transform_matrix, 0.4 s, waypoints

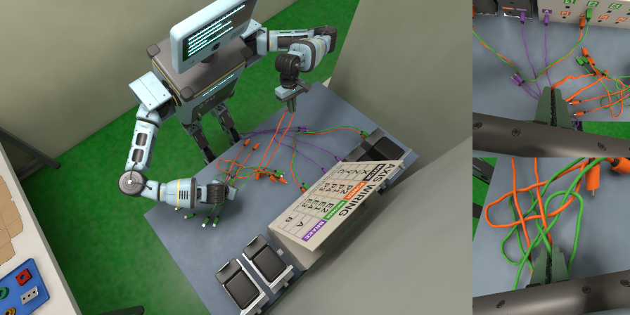R 434 -202 53, -20 43 -88, 91 41 0, 5. L 420 175 289, 33 -6 -94, -17 -99 0, 4. Base. Camera 807 -381 1198, -37 23 -90, 64 76 -7
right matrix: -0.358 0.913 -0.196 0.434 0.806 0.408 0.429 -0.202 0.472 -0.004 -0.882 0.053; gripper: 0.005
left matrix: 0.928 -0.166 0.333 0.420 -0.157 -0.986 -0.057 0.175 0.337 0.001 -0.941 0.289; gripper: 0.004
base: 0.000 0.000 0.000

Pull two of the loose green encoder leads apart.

right matrix: -0.358 0.913 -0.196 0.434 0.806 0.408 0.428 -0.203 0.471 -0.005 -0.882 0.053; gripper: 0.000
left matrix: 0.916 -0.174 0.361 0.415 -0.163 -0.985 -0.061 0.201 0.366 -0.003 -0.931 0.323; gripper: 0.000
